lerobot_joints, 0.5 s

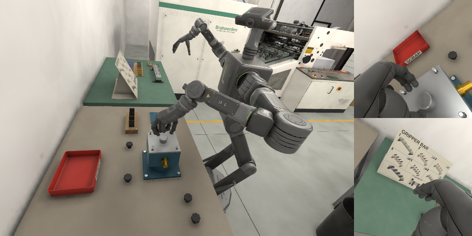R joints 120 90 -81 124 -89 92 -146, 331 -385 366, 0 0 -100, 100 0 0, 96, tips 15 -12 123, 21 106 124, 4 106 125, -13 107 122, -28 104 102. L joints 106 90 -103 130 61 -70 58, 380 379 200, 0 0 -100, -98 -22 0, 41, tips 15 -19 125, 24 -75 126, 7 -75 126, -10 -40 66, -21 -39 60. Torso joints 382. Base. Camera 373 945 641, -5 -84 -54, -99 -2 13
{"right_j1.pos": 119.9, "right_j2.pos": 90.4, "right_j3.pos": -80.6, "right_j4.pos": 124.1, "right_j5.pos": -88.7, "right_j6.pos": 91.9, "right_j7.pos": -146.3, "right_grip.pos": 100, "right_thumb_x.pos": 15.0, "right_thumb_y.pos": -12.0, "right_thumb_z.pos": 123.1, "right_index_x.pos": 21.1, "right_index_y.pos": 105.6, "right_index_z.pos": 124.2, "right_middle_x.pos": 4.0, "right_middle_y.pos": 106.3, "right_middle_z.pos": 125.3, "right_ring_x.pos": -12.5, "right_ring_y.pos": 106.7, "right_ring_z.pos": 121.6, "right_little_x.pos": -28.1, "right_little_y.pos": 104.4, "right_little_z.pos": 102.2, "left_j1.pos": 105.9, "left_j2.pos": 89.7, "left_j3.pos": -103.2, "left_j4.pos": 129.9, "left_j5.pos": 61.4, "left_j6.pos": -70.4, "left_j7.pos": 57.8, "left_grip.pos": 42, "left_thumb_x.pos": 15.3, "left_thumb_y.pos": -19.2, "left_thumb_z.pos": 124.6, "left_index_x.pos": 23.8, "left_index_y.pos": -75.2, "left_index_z.pos": 125.7, "left_middle_x.pos": 6.6, "left_middle_y.pos": -74.9, "left_middle_z.pos": 125.6, "left_ring_x.pos": -9.7, "left_ring_y.pos": -40.1, "left_ring_z.pos": 66.3, "left_little_x.pos": -20.8, "left_little_y.pos": -38.8, "left_little_z.pos": 59.6, "t1.pos": 381.8, "forward.pos": 0.0, "left.pos": 0.0, "turn_left.pos": 0.0}

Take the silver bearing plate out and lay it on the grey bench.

{"right_j1.pos": 119.9, "right_j2.pos": 90.3, "right_j3.pos": -80.6, "right_j4.pos": 124.1, "right_j5.pos": -88.7, "right_j6.pos": 91.9, "right_j7.pos": -146.3, "right_grip.pos": 100, "right_thumb_x.pos": 14.9, "right_thumb_y.pos": -12.0, "right_thumb_z.pos": 123.1, "right_index_x.pos": 21.1, "right_index_y.pos": 105.6, "right_index_z.pos": 124.3, "right_middle_x.pos": 3.9, "right_middle_y.pos": 106.3, "right_middle_z.pos": 125.3, "right_ring_x.pos": -12.6, "right_ring_y.pos": 106.7, "right_ring_z.pos": 121.6, "right_little_x.pos": -28.2, "right_little_y.pos": 104.3, "right_little_z.pos": 102.2, "left_j1.pos": 105.5, "left_j2.pos": 89.2, "left_j3.pos": -103.4, "left_j4.pos": 129.6, "left_j5.pos": 60.7, "left_j6.pos": -70.1, "left_j7.pos": 58.4, "left_grip.pos": 43, "left_thumb_x.pos": 15.5, "left_thumb_y.pos": -18.9, "left_thumb_z.pos": 124.6, "left_index_x.pos": 23.9, "left_index_y.pos": -75.4, "left_index_z.pos": 125.7, "left_middle_x.pos": 6.6, "left_middle_y.pos": -75.1, "left_middle_z.pos": 125.7, "left_ring_x.pos": -9.7, "left_ring_y.pos": -40.1, "left_ring_z.pos": 66.5, "left_little_x.pos": -20.9, "left_little_y.pos": -39.6, "left_little_z.pos": 58.8, "t1.pos": 381.8, "forward.pos": 0.0, "left.pos": 0.0, "turn_left.pos": 0.0}
